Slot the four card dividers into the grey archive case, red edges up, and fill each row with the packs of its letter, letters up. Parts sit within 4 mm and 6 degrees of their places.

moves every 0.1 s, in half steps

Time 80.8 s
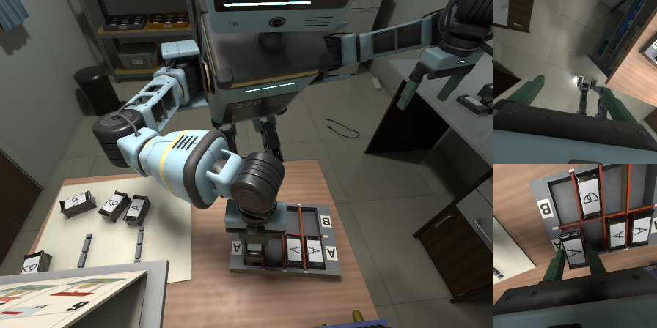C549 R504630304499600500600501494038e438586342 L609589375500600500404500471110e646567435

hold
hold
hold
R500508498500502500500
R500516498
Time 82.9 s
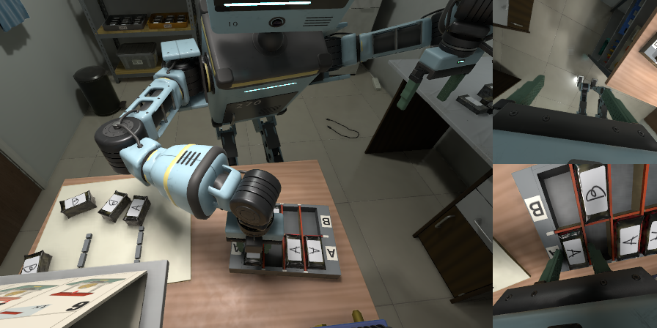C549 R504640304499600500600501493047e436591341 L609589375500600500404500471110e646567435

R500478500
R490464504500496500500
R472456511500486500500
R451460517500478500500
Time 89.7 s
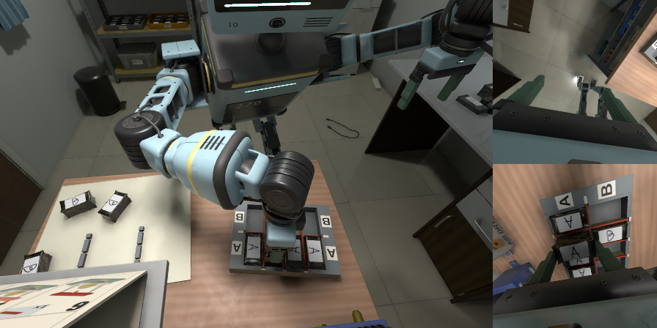C549 R515629304499600500507500600073e449586340 L609589375500600500404500471110e646567435

R502504498
hold
hold
R500508500
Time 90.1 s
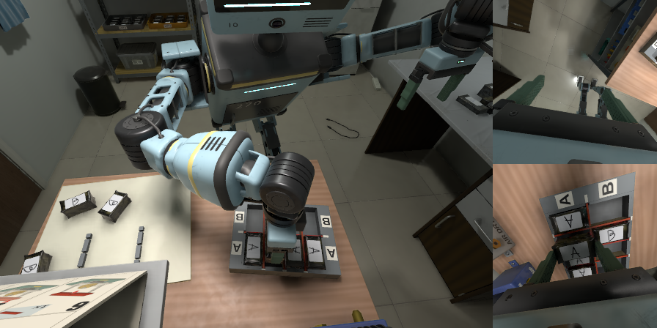C549 R515630303499600500507500600073e449586340 L609589375500600500404500471110e646567435

R502518500
R502526500
R500526500
R500526500506498500500
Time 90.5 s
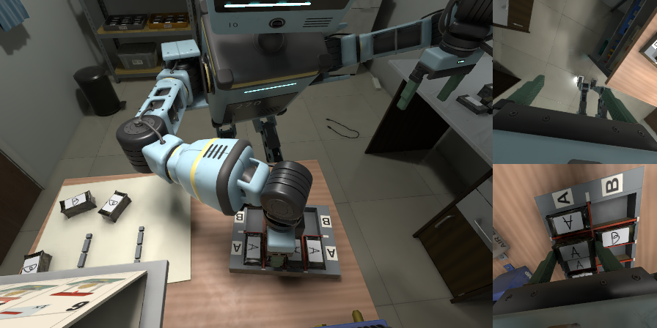C549 R516635303499600500507500600073e449589340 L609589375500600500404500471110e646567435

R500524500510498498500
R500520500510500498500
R500514498508500500500
hold
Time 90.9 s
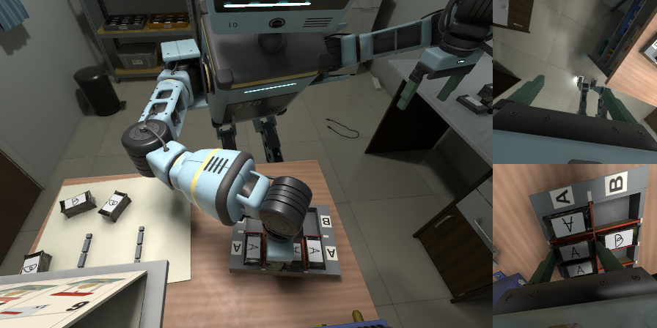C549 R516639303499600507506493600073e450591340 L609589375500600500404500471110e646567435

hold
hold
R500500500500502500510
hold
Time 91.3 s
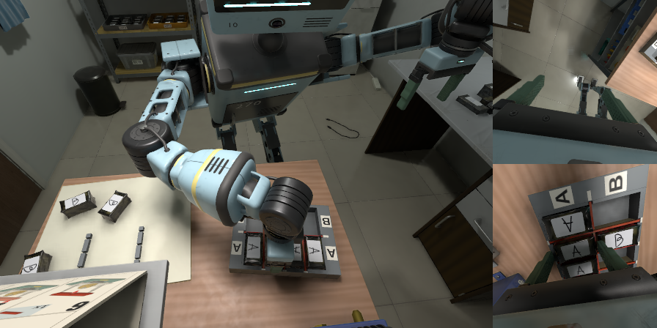C549 R516639303499600507507493600083e451591340 L609589375500600500404500471110e646567435

R500500500500500500500
hold
R498498500
R500486500
R496470502
R478462507500494500500
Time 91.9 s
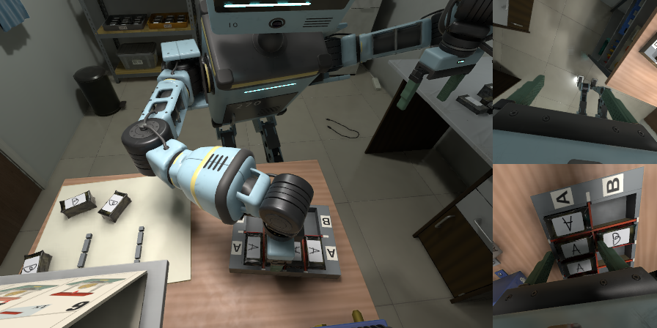C549 R515636303499600507506493600083e450590340 L609589375500600500404500471110e646567435

R454462515500488500500
R427472522498480498500
R405486529498472498472
R397496531498466498500
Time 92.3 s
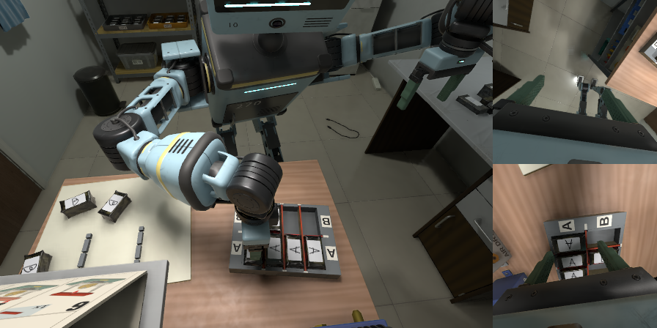C549 R500630308500600506492494599080e434588342 L609589375500600500404500471110e646567435

R397500531500464498500
R401500531500464498500
R403502531498462498500
R407502529498462500500e419502544
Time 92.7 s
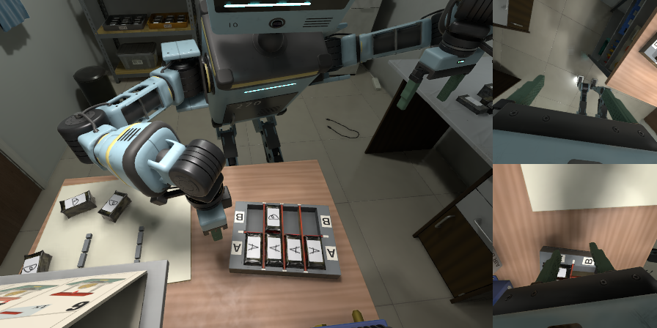C549 R478630315500600504464496593055e413591349 L609589375500600500404500471110e646567435

R409500527498462500500
R411500527500462500500
R409502527500464500500
R411500527498464498500
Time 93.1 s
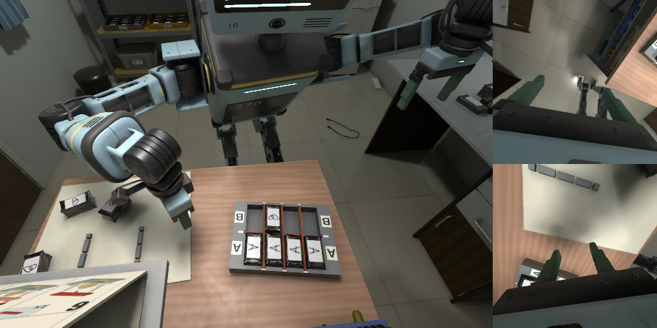C549 R458630321499600503439497579055e396592361 L609589375500600500404500471110e646567435

R409500527498462500500
R407502529498462500500
R405502529498464500500
R401504531498464500500
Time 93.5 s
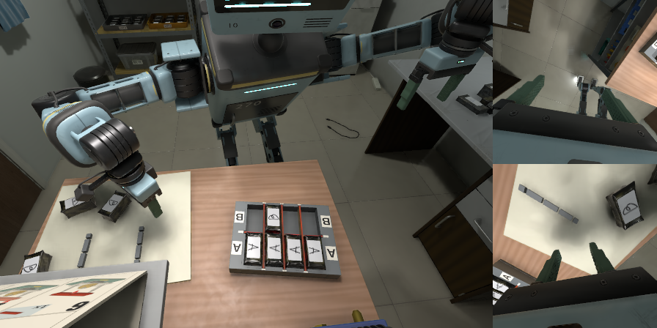C549 R438630327500600501419499559055e382595376 L609589375500600500404500471110e646567435

R397504531498464500500
R401506529500468500500
R411508527500472502500
R435510520500482502500
